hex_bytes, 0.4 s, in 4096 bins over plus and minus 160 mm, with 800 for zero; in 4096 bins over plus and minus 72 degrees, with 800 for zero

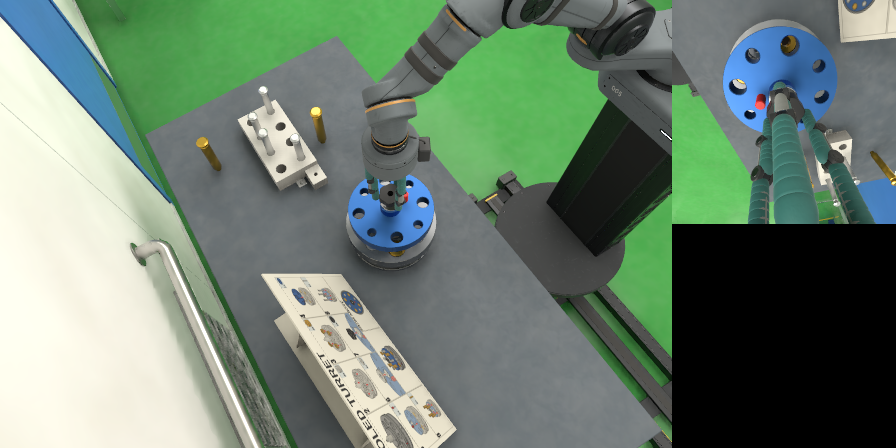R 15 917 493, 0 100 0, -51 0 -86, 46. Base. Camera 1122, -10 90 42, 99 11 0

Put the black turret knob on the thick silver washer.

80080081A80080089CB2D800800800
